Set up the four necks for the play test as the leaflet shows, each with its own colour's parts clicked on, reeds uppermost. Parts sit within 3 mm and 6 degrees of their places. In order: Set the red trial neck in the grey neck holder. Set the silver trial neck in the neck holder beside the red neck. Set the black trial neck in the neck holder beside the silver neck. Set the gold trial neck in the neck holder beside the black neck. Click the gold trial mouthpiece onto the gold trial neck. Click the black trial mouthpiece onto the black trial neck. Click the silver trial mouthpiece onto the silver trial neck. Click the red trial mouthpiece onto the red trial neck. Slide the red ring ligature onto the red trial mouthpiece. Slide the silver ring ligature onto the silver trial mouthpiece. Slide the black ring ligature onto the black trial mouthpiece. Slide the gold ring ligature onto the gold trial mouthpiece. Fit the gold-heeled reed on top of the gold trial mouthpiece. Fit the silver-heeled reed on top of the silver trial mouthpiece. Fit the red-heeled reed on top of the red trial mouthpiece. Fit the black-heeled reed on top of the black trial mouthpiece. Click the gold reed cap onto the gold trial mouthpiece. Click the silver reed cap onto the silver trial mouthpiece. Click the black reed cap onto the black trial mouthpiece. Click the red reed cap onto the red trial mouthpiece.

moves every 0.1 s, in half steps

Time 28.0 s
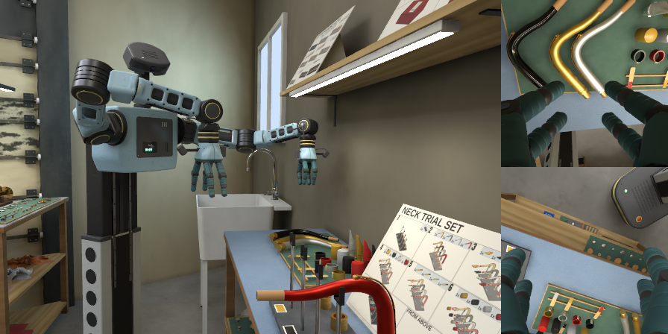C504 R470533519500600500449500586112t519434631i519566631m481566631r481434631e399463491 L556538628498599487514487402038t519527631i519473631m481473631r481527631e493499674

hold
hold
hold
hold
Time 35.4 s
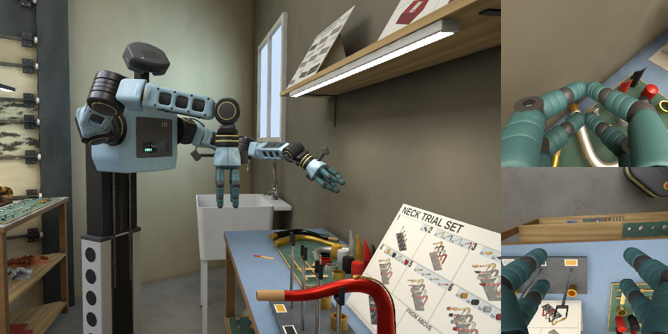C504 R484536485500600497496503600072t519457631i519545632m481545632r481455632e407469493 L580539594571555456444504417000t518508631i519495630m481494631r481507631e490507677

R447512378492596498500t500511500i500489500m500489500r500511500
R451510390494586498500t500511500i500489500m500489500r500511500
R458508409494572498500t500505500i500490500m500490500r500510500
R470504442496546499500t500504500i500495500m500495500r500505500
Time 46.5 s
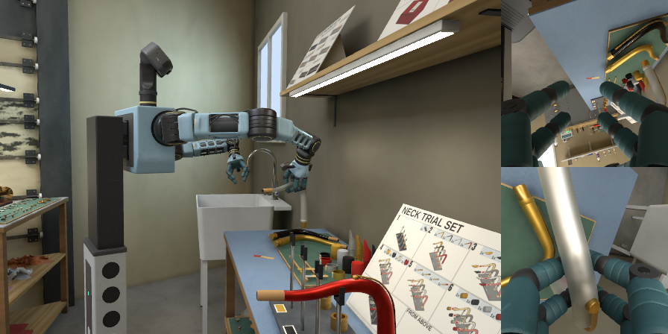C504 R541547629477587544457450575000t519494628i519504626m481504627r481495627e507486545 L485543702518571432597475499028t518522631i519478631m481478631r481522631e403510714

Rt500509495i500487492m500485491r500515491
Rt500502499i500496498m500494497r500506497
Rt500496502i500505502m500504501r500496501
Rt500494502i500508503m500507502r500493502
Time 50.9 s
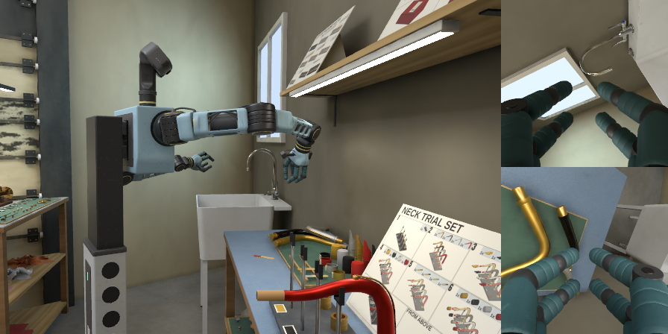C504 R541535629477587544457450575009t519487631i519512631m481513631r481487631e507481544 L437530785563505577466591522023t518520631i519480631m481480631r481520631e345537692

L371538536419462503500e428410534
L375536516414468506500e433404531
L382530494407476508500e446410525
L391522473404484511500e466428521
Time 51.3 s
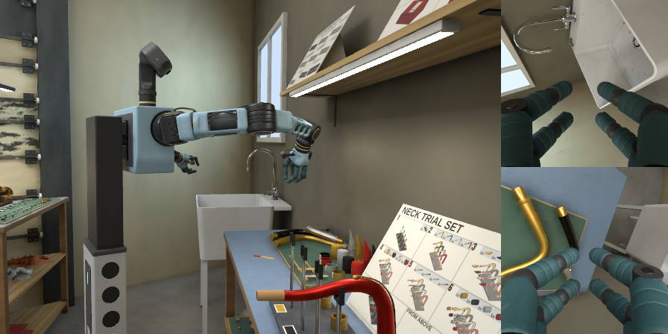C504 R541535630477587544457450575009t519487631i519512631m481513631r481487631e507481545 L415538790547545576464588470023t518520631i519480631m481480631r481520631e333522697

L405506448403496513500
L419494432407508516500
L433486426415514515500
L450484433431516513500
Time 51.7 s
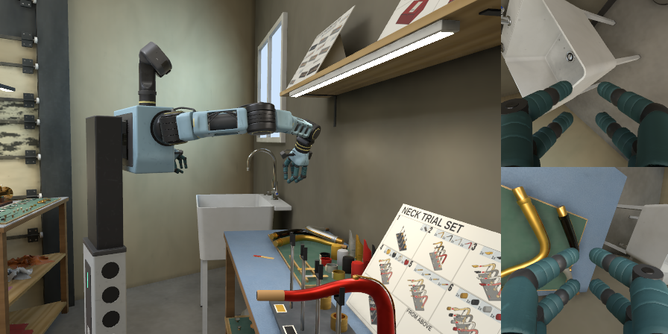C504 R541535629477587544457450575009t519487631i519512631m481513631r481487631e507481545 L400539780542582540457557429024t518520631i519480631m481480631r481520631e331514700

L470486457456512507500
hold
L494496492493502502500
hold
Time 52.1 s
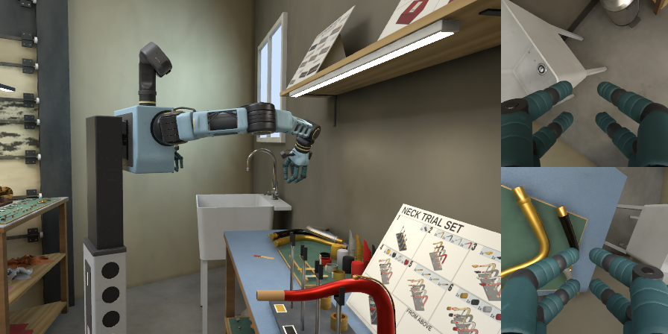C504 R541535630477587544457450575009t519487631i519512631m481513631r481487631e507481545 L396538775541589522452541422024t518520631i519480631m481480631r481520631e332511702

hold
hold
hold
R501498496
hold
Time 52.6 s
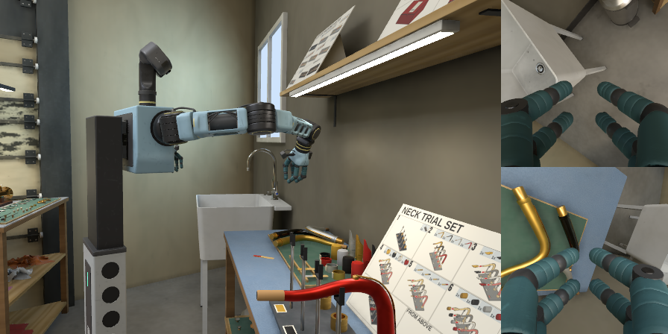C504 R541535629477587544457450575009t519487631i519512631m481513631r481487631e507481545 L396538775540589522452541422024t518520631i519480631m481480631r481520631e332511702

hold
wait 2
B499502496
B498505489
B497508482
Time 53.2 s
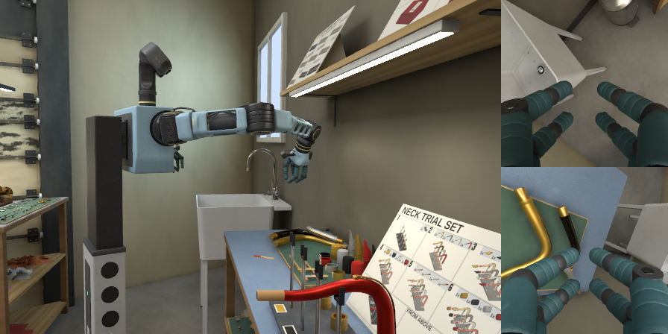C504 R541535628477587544458450576009t519487631i519512631m481513631r481487631e505481544 L398538775540589521451541423024t518520631i519480631m481480631r481520631e333511704

B496511476
B495514470
B494518463
B493521457
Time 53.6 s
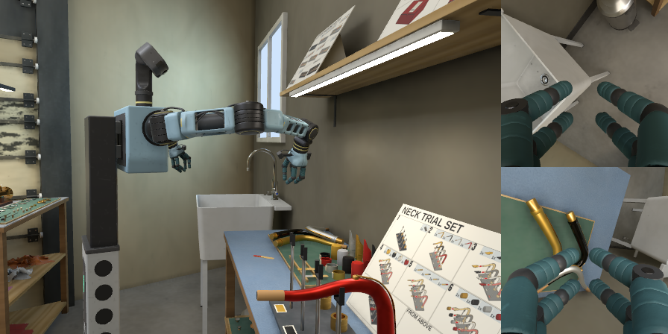C504 R538535619481587546465450579009t519487631i519512631m481513631r481487631e496481538 L409538778542589518444541428024t518520631i519480631m481480631r481520631e337511712

B493523451
B492525446
B491528440
B490530436
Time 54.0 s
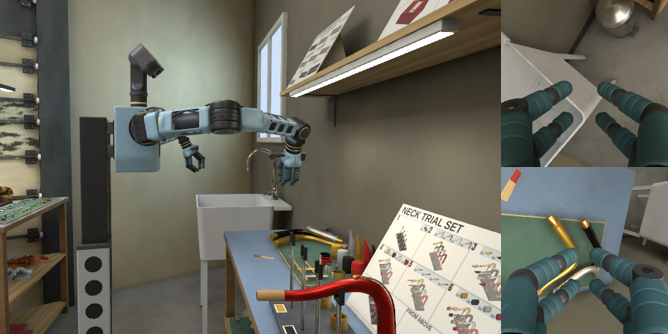C504 R532535603489587548478450584009t519487631i519512631m481513631r481487631e477481530 L429538780544589511434541437024t518520631i519480631m481480631r481520631e348511727

B490532431
B490534427
B489536424
B489538421
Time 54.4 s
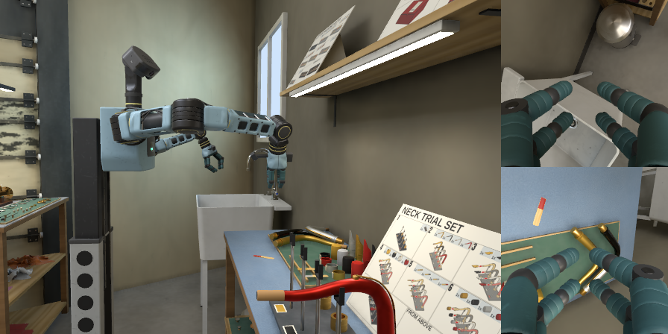C504 R519535583499587550496450587009t519487631i519512631m481513631r481487631e450481524 L456538779546589501422541453024t518520631i519480631m481480631r481520631e366511743

L498500499 B488539418
B488540416
B488540415
B488541414
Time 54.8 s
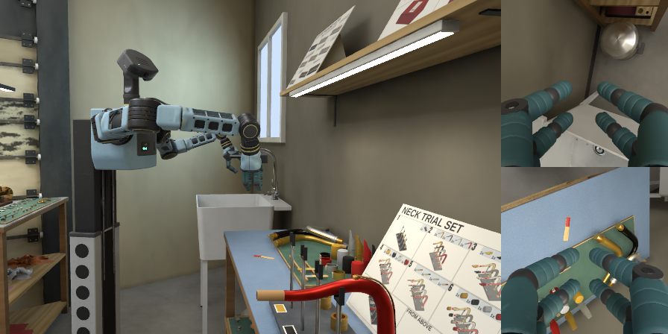C504 R503535567510587549514450586009t519487631i519512631m481513631r481487631e418481524 L483538771545589492414541470024t518520631i519480631m481480631r481520631e391511758

B488541413
R498500499 B488542413
B488541413
B488540414
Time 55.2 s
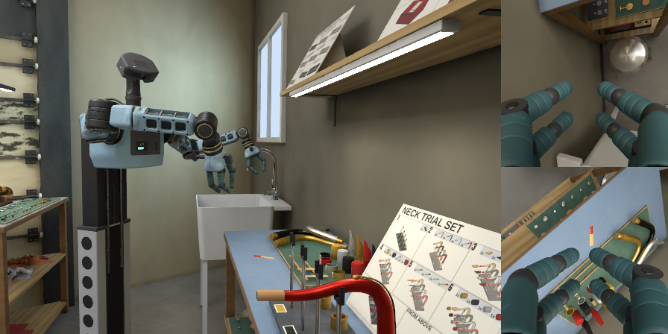C504 R476535551524587544538450578009t519487631i519512631m481513631r481487631e386481532 L515538753540589479409541496024t518520631i519480631m481480631r481520631e419511765

B489539416
B489539419
B489538421
B489536424
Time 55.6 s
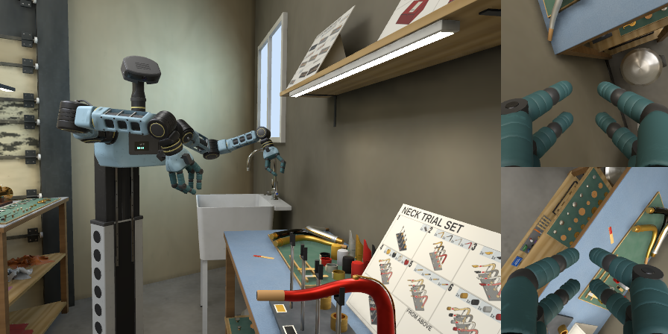C504 R450535544533587537556450566009t519487631i519512631m481513631r481487631e359481548 L537538730534589470411541519024t518520631i519480631m481480631r481520631e447511766

B490534428
B490532432
B490530436
B491527441
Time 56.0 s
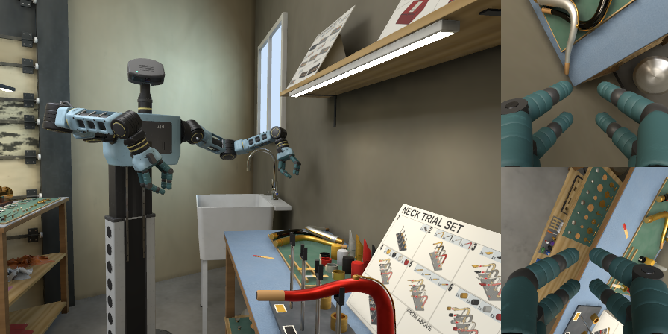C504 R428535543540587529568450553009t519487631i519512631m481513631r481487631e339481565 L551538708527589464416541536024t518520631i519480631m481480631r481520631e470511761

B492525447
B493523452
B493520458
B494517464
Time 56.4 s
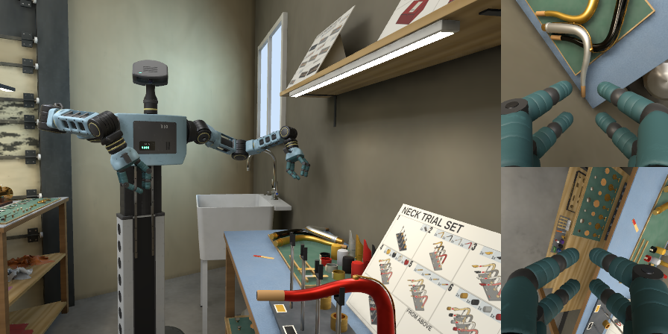C504 R413535546544587523575450543009t519487631i519512631m481513631r481487631e328481580 L558538691522589460422541548024t518520631i519480631m481480631r481520631e486511755

B495514470
B496511477
B497507484
B499504490
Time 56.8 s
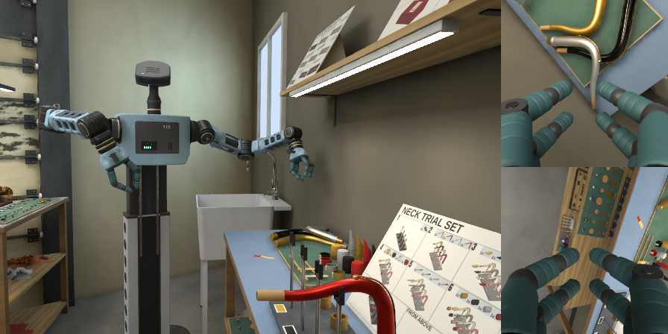C504 R405535548545587520578450538009t519487631i519512631m481513631r481487631e323481588 L560538682519589459426541553024t518520631i519480631m481480631r481520631e493511751

hold
hold
hold
hold
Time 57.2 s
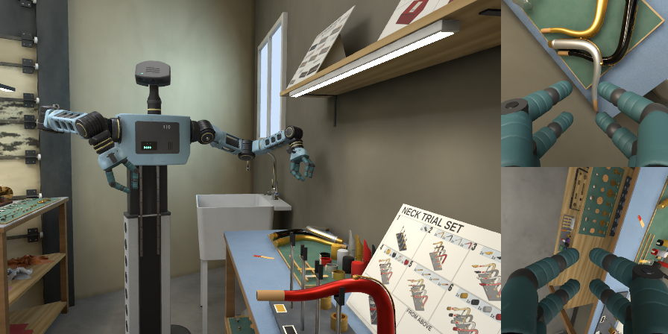C504 R404535547546587520579450537009t519487631i519512631m481513631r481487631e322481589 L560538680519589458426541554024t518520631i519480631m481480631r481520631e493511750

hold
hold
hold
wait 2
L497504501
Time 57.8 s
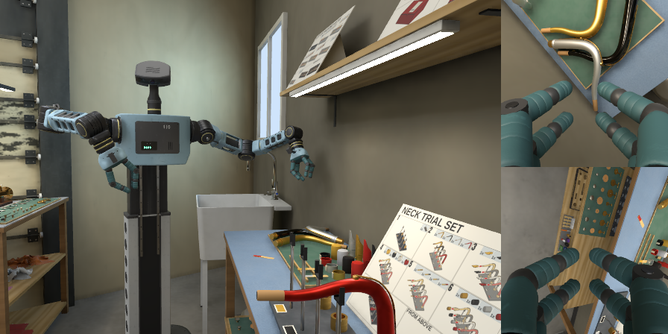C504 R404535547546587520579450537009t519487631i519512631m481513631r481487631e322481589 L560538680519589458426541554024t518520631i519480631m481480631r481520631e493511750

L503534503
L509572505
L515612507
L518636508
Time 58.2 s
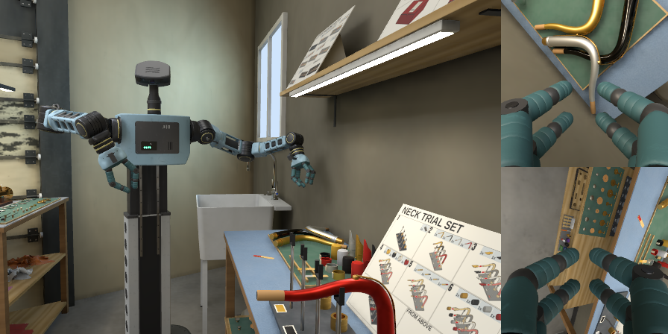C504 R404535548546587520579450537009t519487631i519512631m481513631r481487631e322481589 L562548681518589458426540554024t518520631i519480631m481480631r481520631e492513750

L523646507e502516488
L529644509
L541630511
L555608511
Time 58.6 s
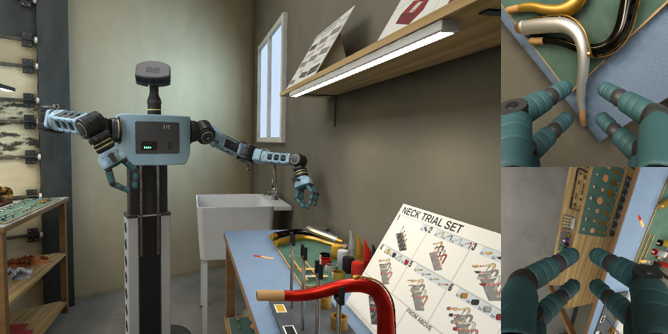C504 R404535548546587519579450537009t519487631i519512631m481513631r481487631e322481589 L566570682518589458426540554024t518520631i519480631m481480631r481520631e494516747

L565584513
L563562512
L544536508
L520514502
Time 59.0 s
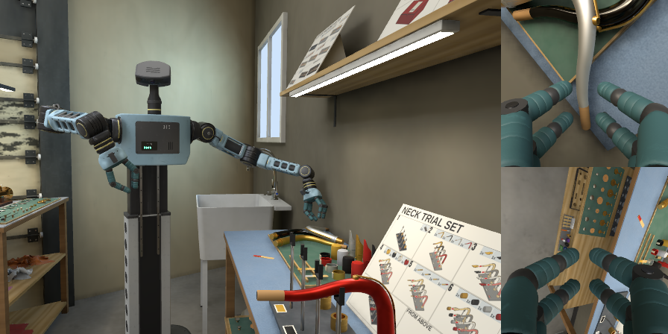C504 R404535547546587519579450537009t519487631i519512631m481513631r481487631e322481589 L578586684518589458426540554024t518520631i519480631m481480631r481520631e499519735

hold
hold
hold
hold
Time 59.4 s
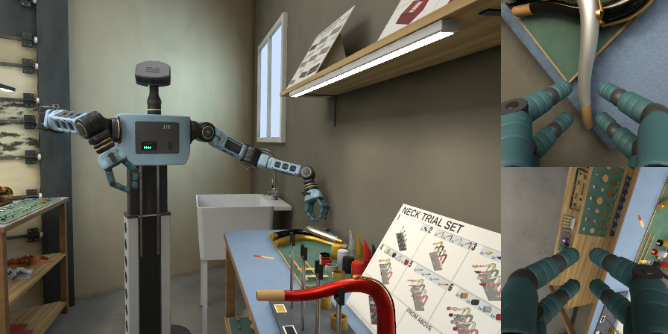C504 R404535548546587520579450537009t519487631i519512631m481513631r481487631e322481589 L579586684518589458426541554024t518520631i519480631m481480631r481520631e499519734

hold
hold
hold
hold
L501514492
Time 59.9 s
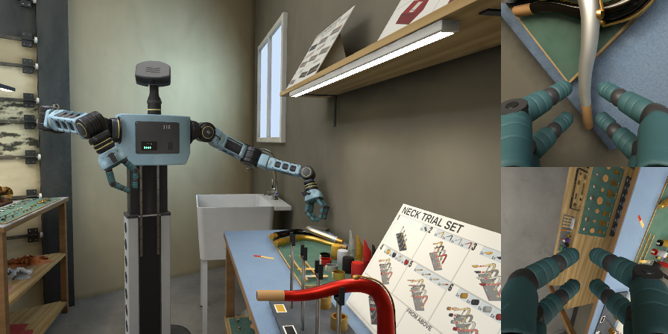C504 R404535548546587520579450537009t519487631i519512631m481513631r481487631e322481589 L579586684519589458426541554024t518520631i519480631m481480631r481520631e499519734

L503532484
L505546478
L505546478
L506540481
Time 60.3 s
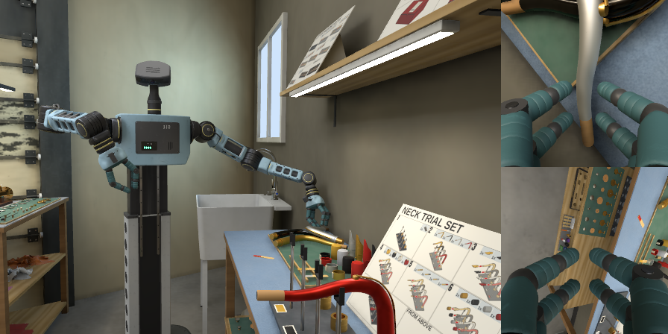C504 R404535547546587520579450537009t519487631i519512631m481513631r481487631e322481589 L580594680518589458426541554024t518520631i519480631m481480631r481520631e500522726

L503530484
L501518490
hold
hold
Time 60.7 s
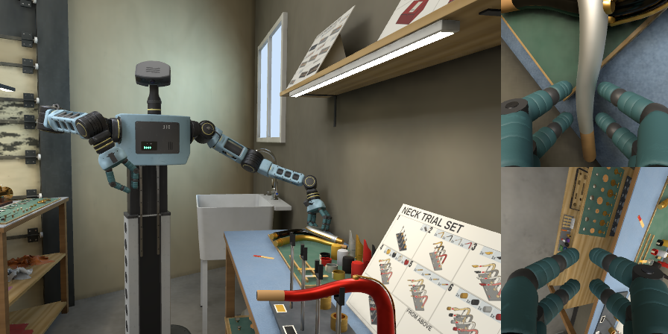C504 R404535548546587520579450537009t519487631i519512631m481513631r481487631e322481589 L581598678518589458426541554024t518520631i519480631m481480631r481520631e500523720

Lt500496500i500504500m500504500r500496500
Lt500495499i500509497m500509497r500491497
Lt500487495i500522491m500522491r500478491
Lt500479490i500533482m500533482r500467482
Lt500478489i500533480m500532481r500467480
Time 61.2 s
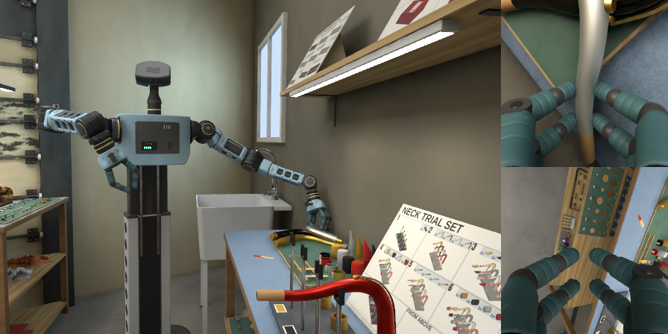C504 R404535548546587520579450537009t519487631i519512631m481513631r481487631e322481589 L581598678519589458426541554012t518515629i519487630m481487629r481514630e500523720

hold
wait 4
L493484502
L491472501
L489460501
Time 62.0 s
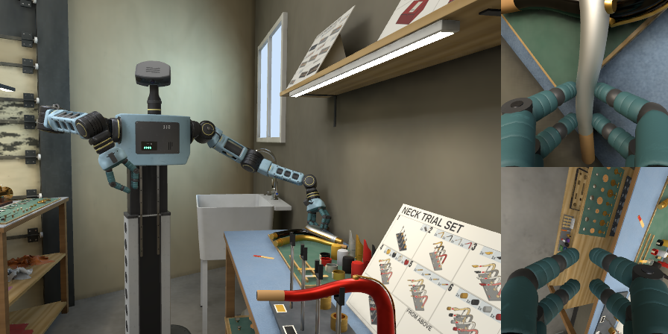C504 R404535547546587520579450537009t519487631i519512631m481513631r481487631e322481589 L581596678519589459426541554012t518515629i519487630m481487629r481514629e500523722

L487458500
L490466499
hold
hold
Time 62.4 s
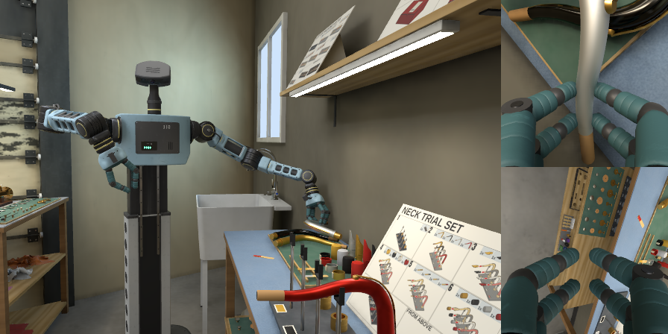C504 R404535548546587520579450537009t519487631i519512631m481513631r481487631e322481589 L579591678519589459426541554012t518515629i519487630m481487629r481514629e500522728

hold
hold
R499498502498498499500 L495494503
R515496505492482506500 L483474501498500499500
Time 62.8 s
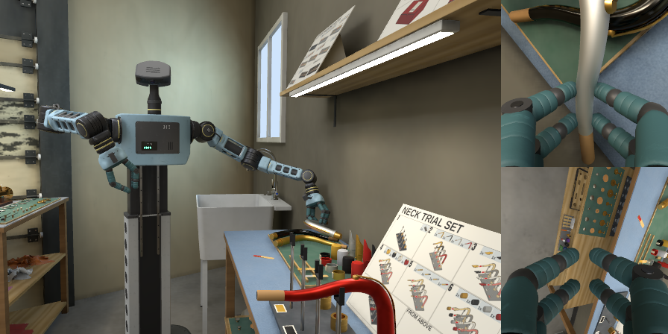C504 R404535548545587519578451538009t519487631i519512631m481513631r481487631e322481589 L579590678519589459426541554012t518515629i519487630m481487629r481514629e500522728

R535496509484464512500 L466450500
R557494512477444518500 L446422497
R573492515470432522500 L433404493
R581490518467424523500 L425394491
